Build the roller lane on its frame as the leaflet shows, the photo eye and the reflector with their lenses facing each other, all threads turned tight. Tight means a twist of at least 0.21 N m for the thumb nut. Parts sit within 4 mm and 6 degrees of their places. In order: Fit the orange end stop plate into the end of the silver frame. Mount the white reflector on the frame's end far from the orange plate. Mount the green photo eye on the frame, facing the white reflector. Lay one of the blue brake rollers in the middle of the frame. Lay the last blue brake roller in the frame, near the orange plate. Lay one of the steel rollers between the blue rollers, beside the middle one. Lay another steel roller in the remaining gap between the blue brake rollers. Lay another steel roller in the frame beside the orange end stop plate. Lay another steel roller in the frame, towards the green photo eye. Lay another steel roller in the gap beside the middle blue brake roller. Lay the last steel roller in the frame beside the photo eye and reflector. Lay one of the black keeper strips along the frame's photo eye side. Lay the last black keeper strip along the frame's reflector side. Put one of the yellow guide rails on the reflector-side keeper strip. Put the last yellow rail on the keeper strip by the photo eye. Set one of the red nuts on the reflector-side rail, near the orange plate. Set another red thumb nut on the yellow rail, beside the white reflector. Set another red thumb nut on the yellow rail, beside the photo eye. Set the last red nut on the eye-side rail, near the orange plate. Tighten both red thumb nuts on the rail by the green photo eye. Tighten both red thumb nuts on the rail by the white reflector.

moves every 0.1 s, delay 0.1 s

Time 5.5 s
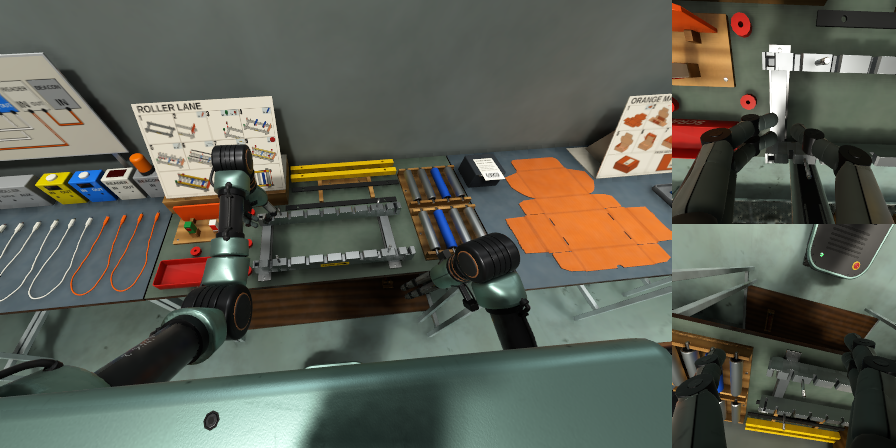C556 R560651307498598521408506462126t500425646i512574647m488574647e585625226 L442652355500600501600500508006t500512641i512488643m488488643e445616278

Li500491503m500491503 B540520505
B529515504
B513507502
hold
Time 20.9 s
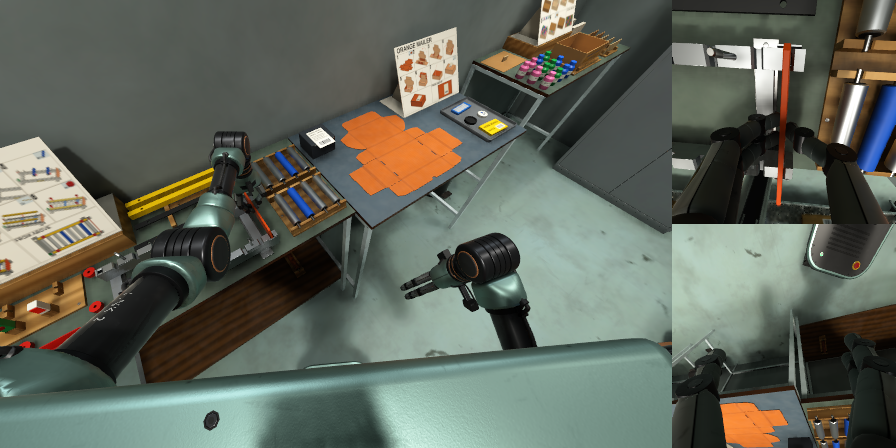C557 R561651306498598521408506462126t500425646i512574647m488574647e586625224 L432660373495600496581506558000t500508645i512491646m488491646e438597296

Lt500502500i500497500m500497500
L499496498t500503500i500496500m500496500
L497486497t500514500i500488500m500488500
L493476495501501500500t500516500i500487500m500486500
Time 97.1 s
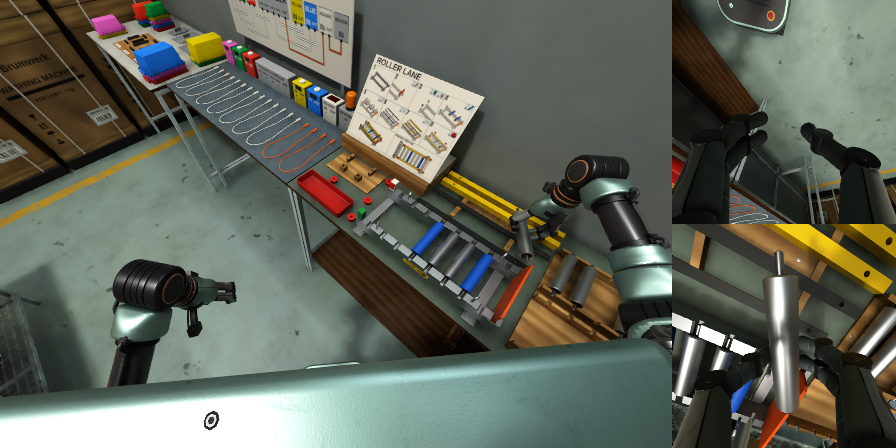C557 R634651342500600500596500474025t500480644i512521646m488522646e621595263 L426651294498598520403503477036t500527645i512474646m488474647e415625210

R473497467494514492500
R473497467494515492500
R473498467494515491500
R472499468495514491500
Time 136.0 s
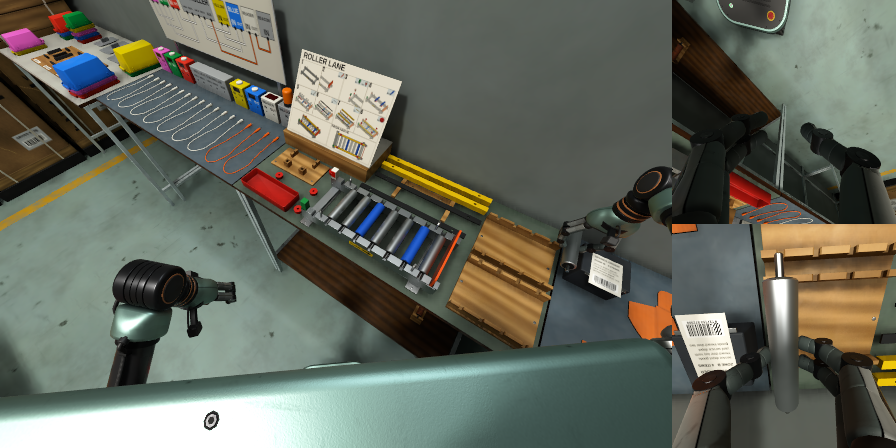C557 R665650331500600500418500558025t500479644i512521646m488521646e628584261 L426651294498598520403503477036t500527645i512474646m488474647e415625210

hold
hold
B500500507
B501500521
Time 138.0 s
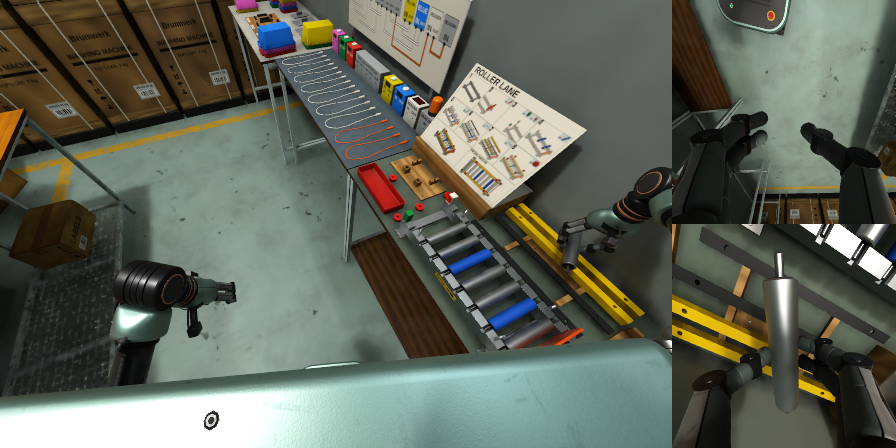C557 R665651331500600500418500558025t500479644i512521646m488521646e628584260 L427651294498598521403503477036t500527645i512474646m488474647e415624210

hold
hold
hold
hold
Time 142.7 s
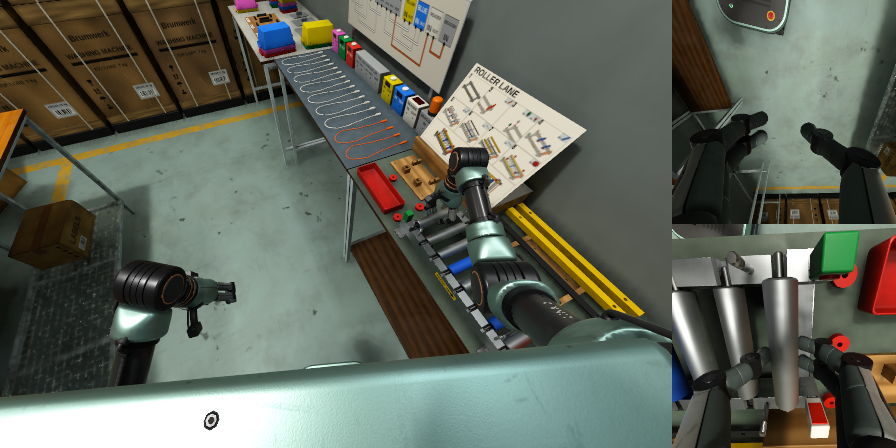C557 R583665367500600500458500591025t500479644i512521646m488521646e578612287 L427651294498598520403503477036t500527645i512474646m488474647e415625210

R501505499
R499506499
R499507499
R500509499
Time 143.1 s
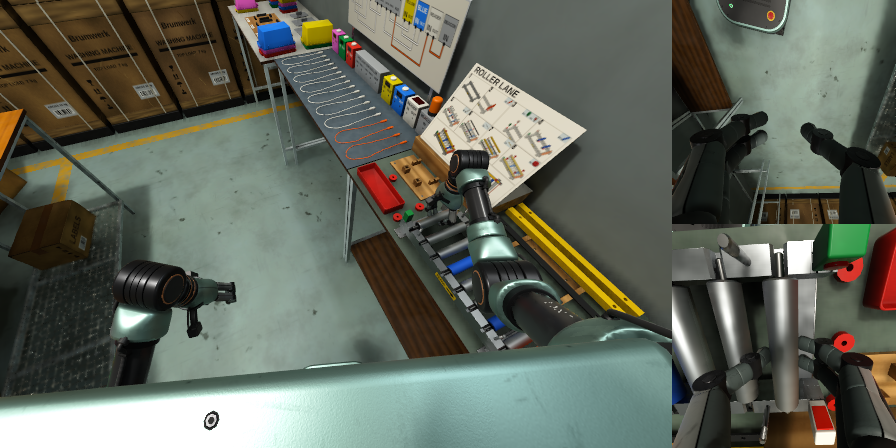C557 R583668367500600500459500591025t500479644i512521646m488521646e578612287 L427651294498598520403503477036t500527645i512474646m488474647e415624210

R500508498
hold
hold
R500500499t500518493i500484494m500485495
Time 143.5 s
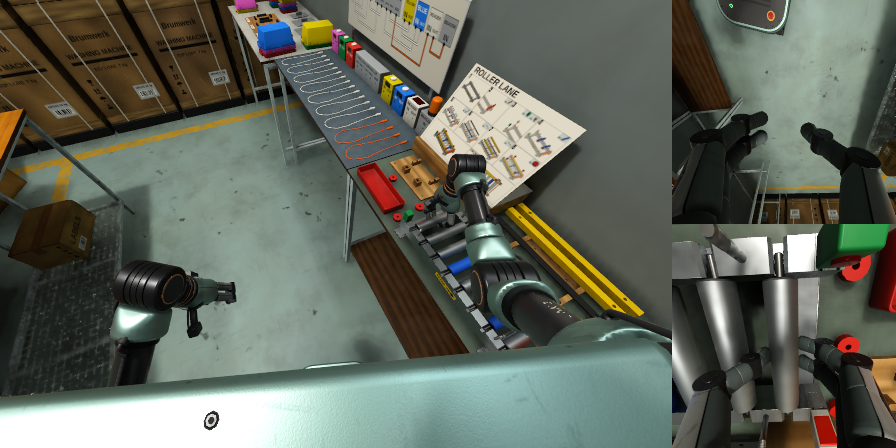C557 R584671367500600500459500591025t500479644i512521646m488521646e578613287 L427651294498598521403503477036t500527645i512474646m488474647e415625210

R500499499t500502500i500498500m500498500
Rt500499500i500501500m500501500
Rt500498500i500503500m500503500
R500499499t500498500i500503500m500503500
R500496499
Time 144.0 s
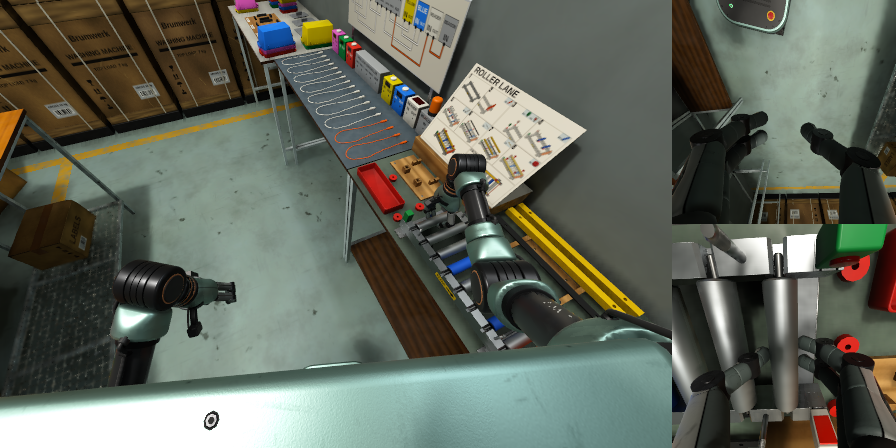C557 R584671367500600500459500591030t500476645i512523646m488523646e578612287 L427651294498598520403503477036t500527645i512474646m488474647e415625210

R501482499500497499500t500499500
R503468498500493499500
R512463494500488500500t500499500i500502500m500502500
R522467488500484500500t500498500
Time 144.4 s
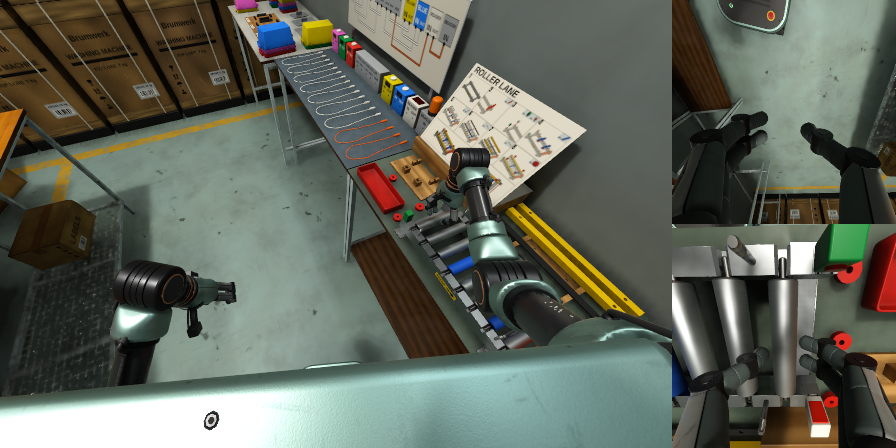C557 R584664367501600500454500589033t500475645i512525646m488525646e579612287 L427651294498598520403503477036t500527645i512474646m488474647e415625210

R533476484500481500500
R539486481499480501500t500498500
R541494480499481501500
R542497480500481500500t500499501
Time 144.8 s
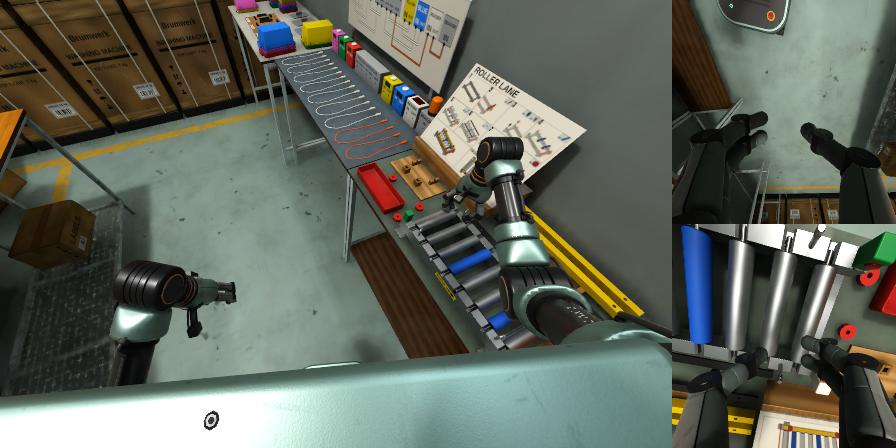C557 R596654361501600500433500574036t500473645i512526646m488526646e591610283 L427651294498598521403503477036t500527645i512474646m488474647e415624210

R540499481500481500500
R540499481500481500500
R541499480500481500500
R541499480500481500500
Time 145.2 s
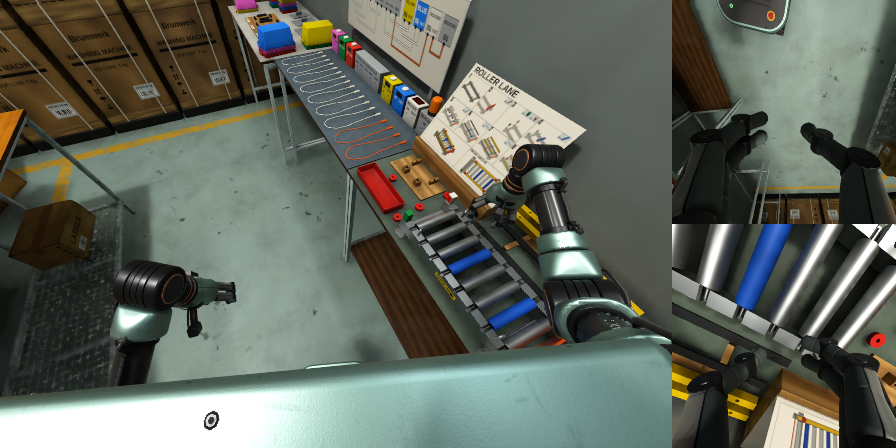C557 R614654353500600500415500552037t500472646i512527646m488527646e605606275 L427651294498598520403503477036t500527645i512474646m488474647e415625210

R540499480500481500500
R541499479500481500500
R541498480500481500500
R540498481500481500500
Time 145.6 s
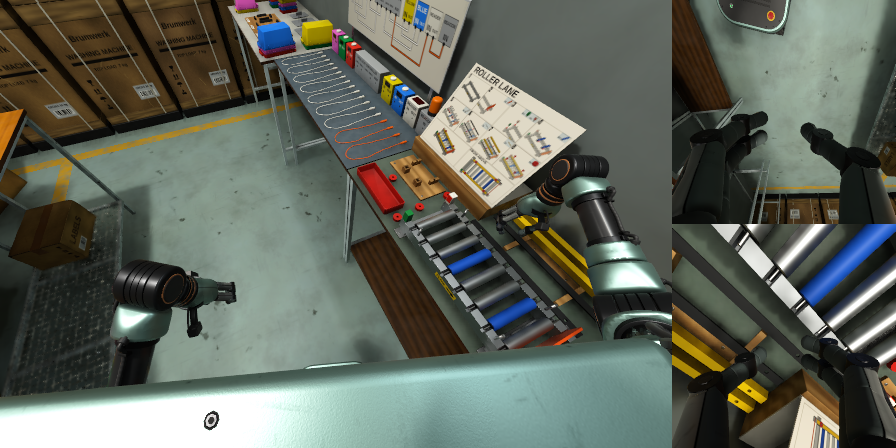C557 R632654345500600500403500526037t500472646i512527646m488527646e617599267 L427651294498598520403503477036t500527645i512474646m488474647e415625210

R540498481500481500500
R541499480500481499500
R541500480500481499500
R539503480500481500500
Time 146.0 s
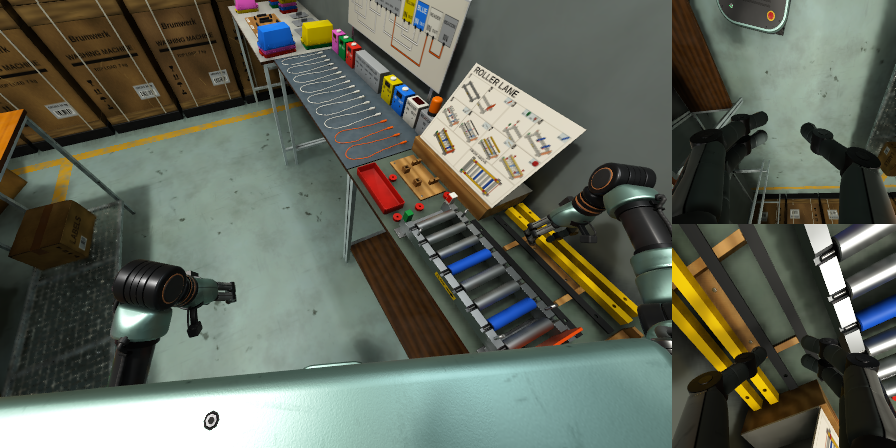C557 R650654337500600500400500498037t500472646i512527646m488527646e624591262 L427651294498598520403503477036t500527645i512474646m488474647e415625210

R533513483501481500500
R526525487501481500500
R514532492500483500500
R505532496500487499500
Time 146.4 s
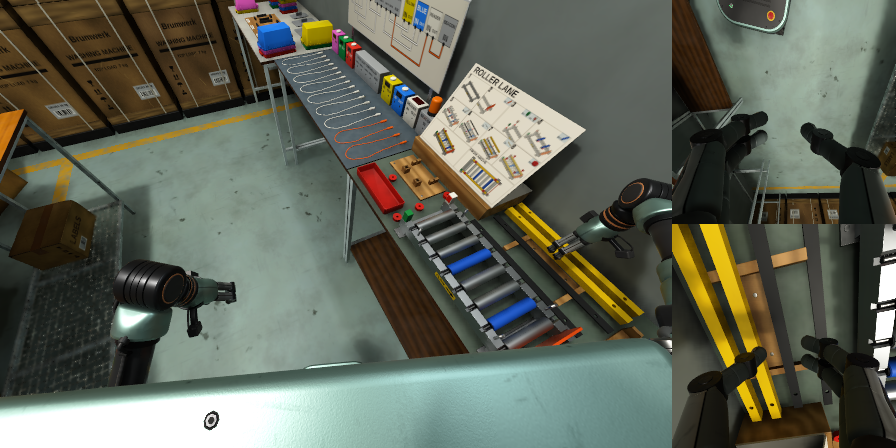C557 R664660331499600501404500470037t500472646i512527646m488527646e625589262 L426651294498598521403503477036t500527645i512474646m488474647e415625210

R500524498500493499500
R499513499
R499504499500499499500
hold
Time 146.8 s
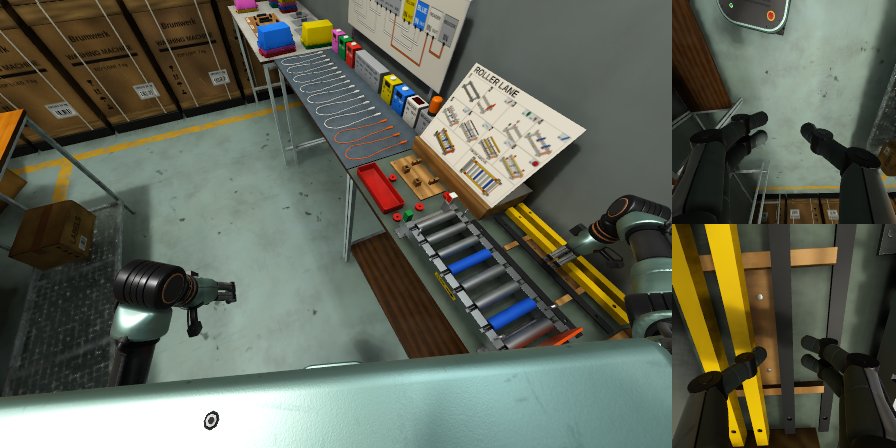C557 R666671329499600500409499459037t500472646i512527646m488527646e621593266 L426651294498598520403503477036t500527645i512474646m488474647e415625210

hold
hold
hold
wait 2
R498498499
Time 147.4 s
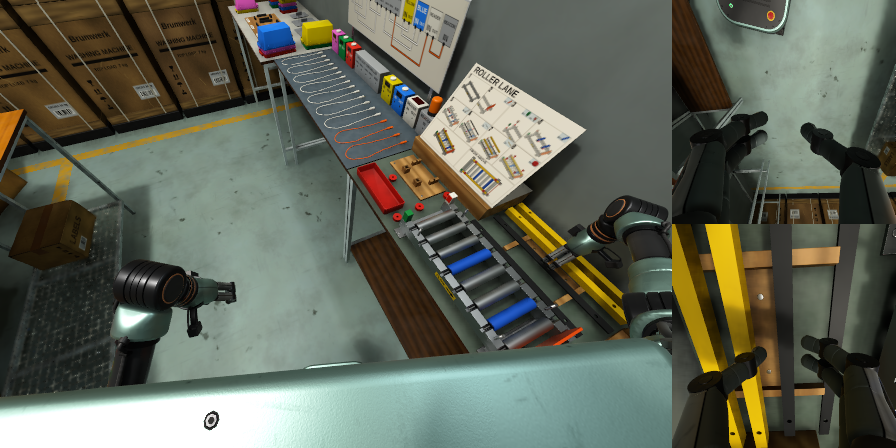C557 R666671330500600500409500458037t500472646i512527646m488527646e621593266 L426651294498598520403503477036t500527645i512474646m488474647e415625210

hold
hold
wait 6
R499503499t500502499
R499508499500501500500t500510497i500493498m500493498
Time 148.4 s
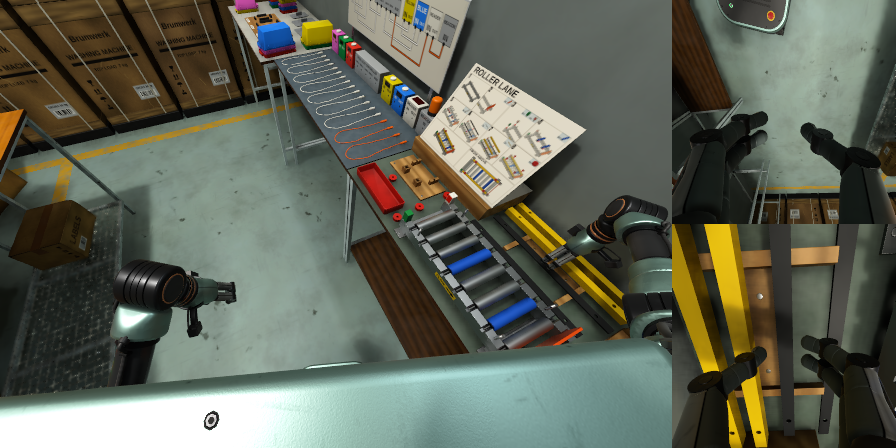C557 R666671330500600500409500458037t500472646i512527646m488527646e621593266 L426651294498598520403503477036t500527645i512474646m488474647e415625210

R498510499t500504500i500497500m500497500
R499510499t500509498i500493499m500493499
R499513499t500519493i500484496m500484496
R499516498t500498501i500500501m500500501
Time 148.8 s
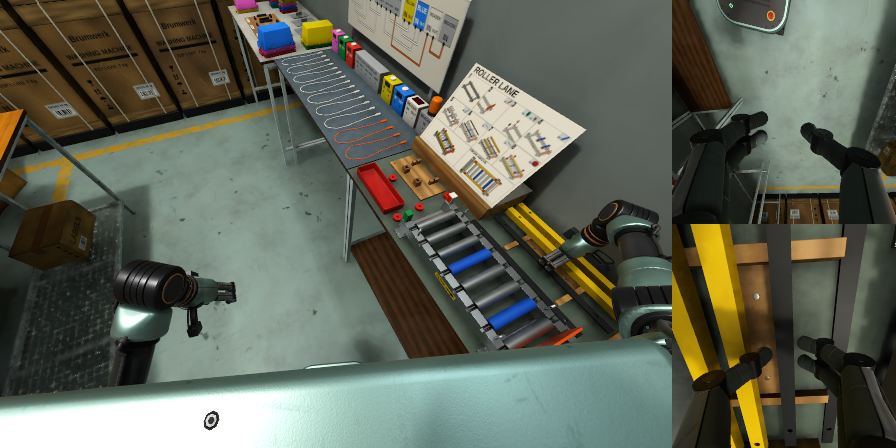C557 R666676330500600500409500459024t500480644i512521646m488521646e619594269 L426651294498598520403503477036t500527645i512474646m488474647e415625210

R499510499
Rt500486505i500509503m500509503
R499504499t500489503i500506501
Rt500496501i500502500
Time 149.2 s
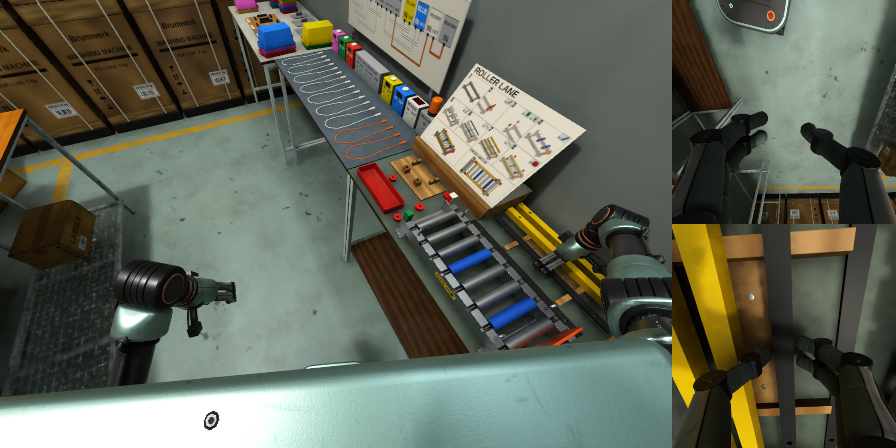C557 R666680330500600500409500459028t500477645i512522647m488522647e617595273 L427651294498598520403503477036t500527645i512474646m488474647e415625210

Rt500499500
hold
R499497498t500501500
R500497498
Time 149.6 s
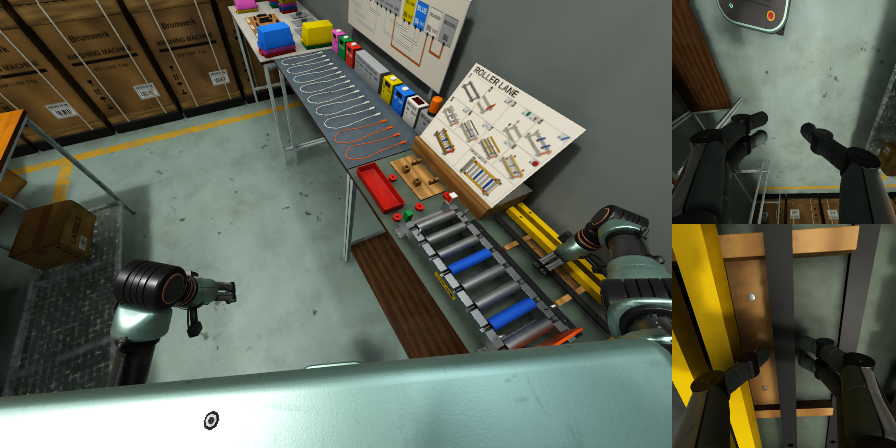C557 R666680330500600500409500459031t500475646i512523646m488523647e617595272 L427651294498598521403503477036t500527645i512474646m488474647e415625210

hold
hold
hold
hold
Rt500506500i500495500m500495500
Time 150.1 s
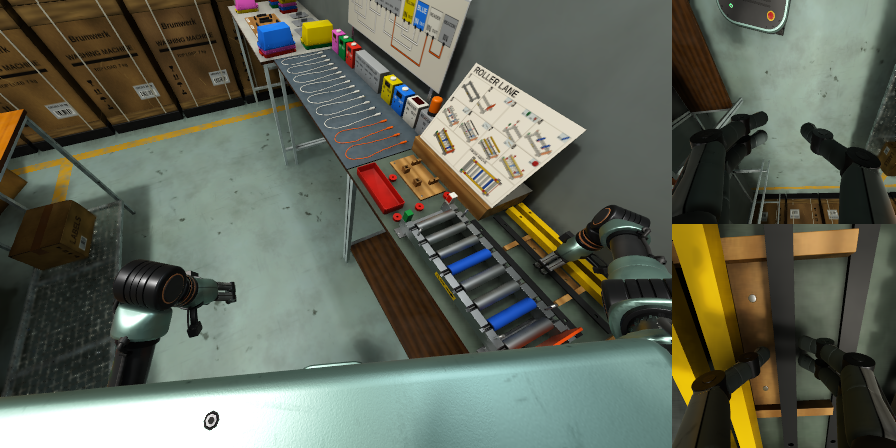C557 R666680330500600500409500459030t500476646i512523646m488523647e617595272 L426651294498598520403503477036t500527645i512474646m488474647e415625210

hold
Rm500495500
Rt500506500i500495500m500495500
Rt500506500i500495500m500495500
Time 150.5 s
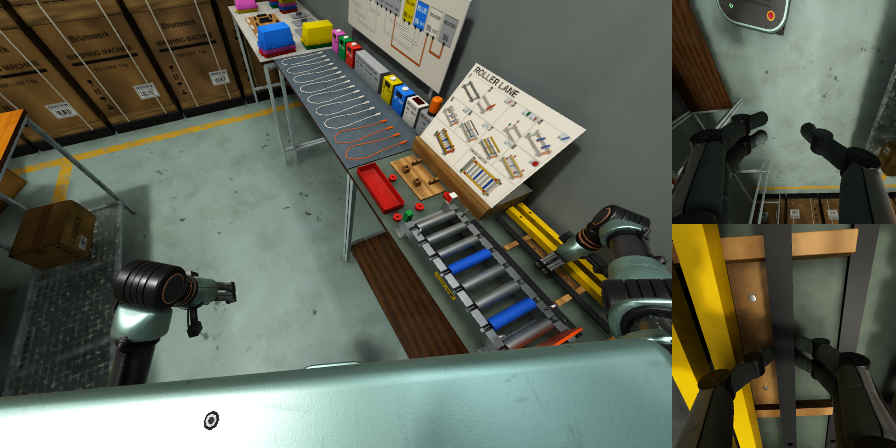C557 R666680330500600500409500459020t500481646i512519647m488519647e617595272 L426651294498598520403503477036t500527645i512474646m488474647e415625210

Rt500501500i500499500m500499500
Rt500506497i500496498m500495498
Rt500512494i500491496m500491496
Rt500516493i500488496m500488495
Ri500489496
R499488499m500488496
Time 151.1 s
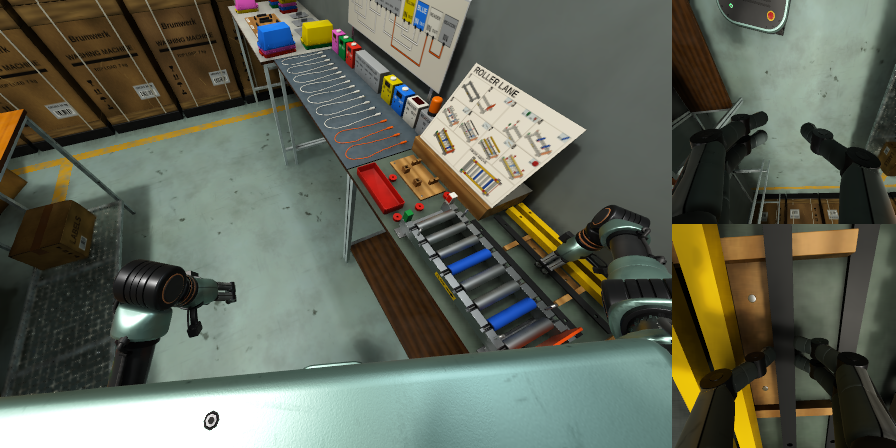C557 R666680330500600500409500459017t500483645i512517646m488517646e617595272 L426651294498598520403503477036t500527645i512474646m488474647e415625210

R499471498i500489496
R498457496499500502500
R494448494497500505500
R487451488497500508500
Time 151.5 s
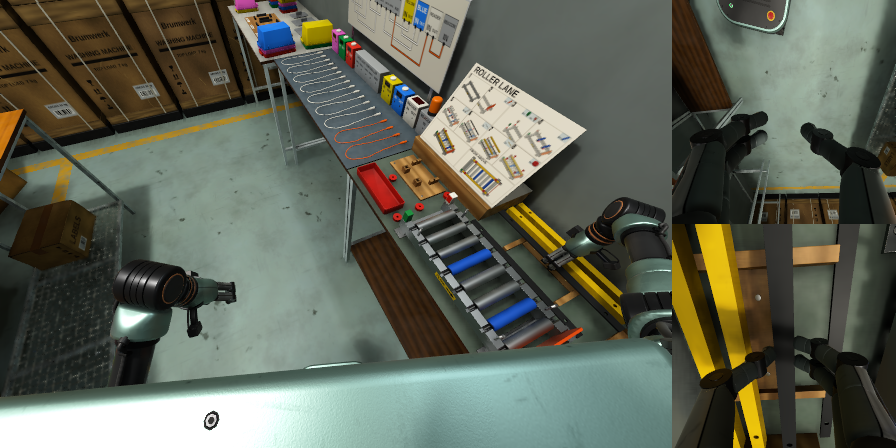C557 R666670329499600500409499459017t500483645i512517646m488517646e622593265 L426651294498598520403503477036t500527645i512474646m488474647e415625210

R477460479497500509500
R465476475496500509500
R454487477496500509500
R446495482496500510500
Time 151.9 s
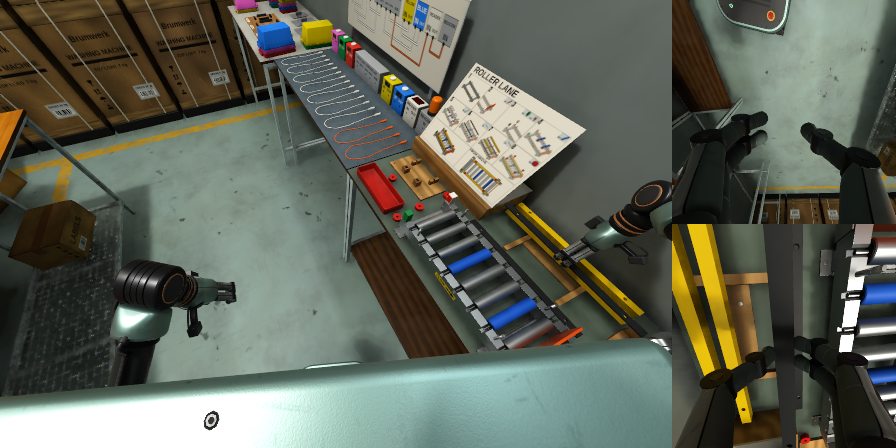C557 R656654322489599495409487459017t500483645i512517646m488517646e631581254 L426651294498598520403503477036t500527645i512474646m488474647e415625210

R443498488496500509500
R445499493497500506500
R444499495
R443498496501500500500
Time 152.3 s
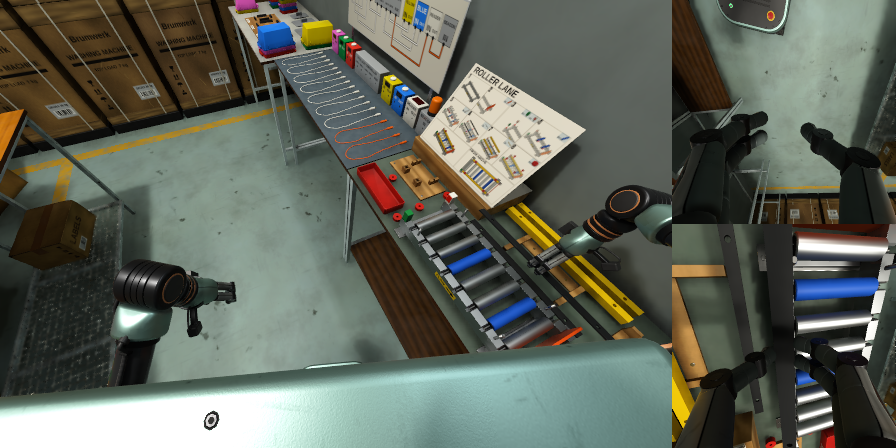C557 R634653317478597489412476460017t500483645i512517646m488517646e635572249 L426651294498598520403503477036t500527645i512474646m488474647e415625210

R443498496502500497500
R445498497503500496500
R449498498503500495500
R455498498503500494500
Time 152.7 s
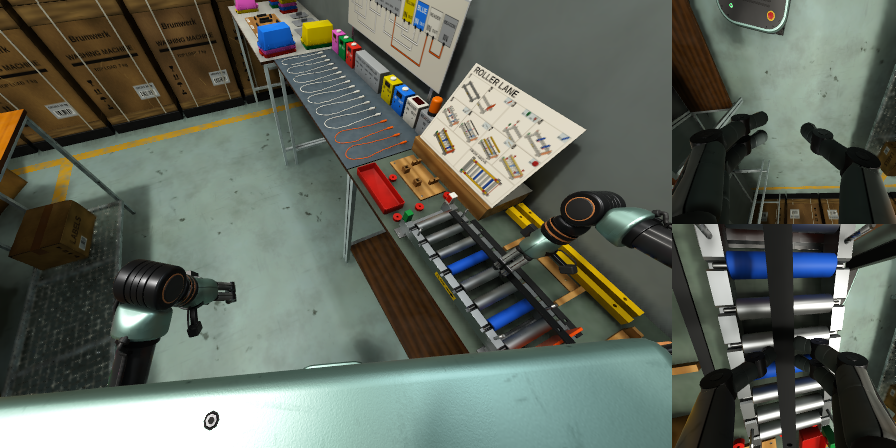C557 R610653316482598491411480460017t500483645i512517646m488517646e636570247 L427651294498598520403503477036t500527645i512474646m488474647e415625210

R461499499503501494500
R468500499503500494500
R475502499503500494500
R483504498503500494500
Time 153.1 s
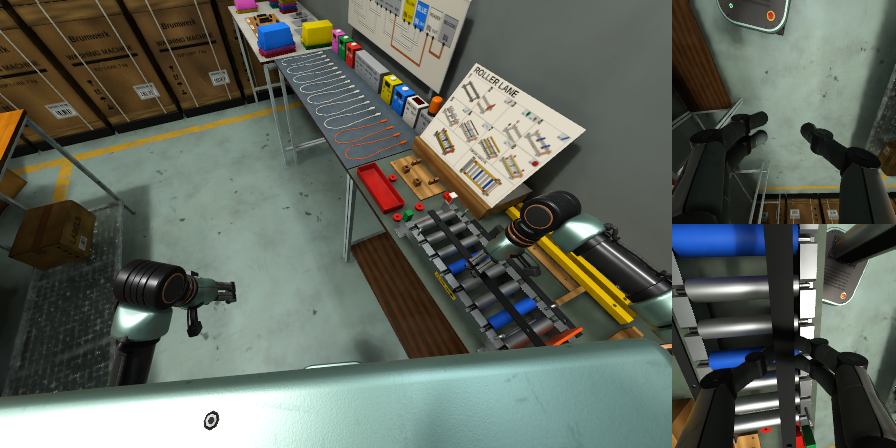C557 R594653316491599495409489459017t500483645i512517646m488517646e628591244 L426651294498598520403503477036t500527645i512474646m488474647e415625210

R491506498503500493500
R497505498503500495500
R499503499
R500500499500500499500
